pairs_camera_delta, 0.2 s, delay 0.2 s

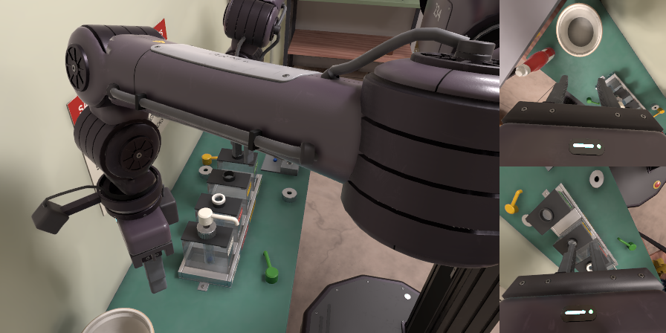R -15 -27 847, -1 78 63, 72 44 -53, 24. L -133 133 532, 0 78 63, -48 -56 68, 51. Base. Camera 1434, 0 -77 -63

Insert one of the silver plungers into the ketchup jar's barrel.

R: position x=+55 y=-43 z=+75 rotation rx=+0.0 ry=+2.1 rz=+1.1 | L: position x=+0 y=+0 z=+0 rotation rx=-0.1 ry=+0.0 rz=+0.0 | base forward=+0 left=+0 turn_left=+0.0
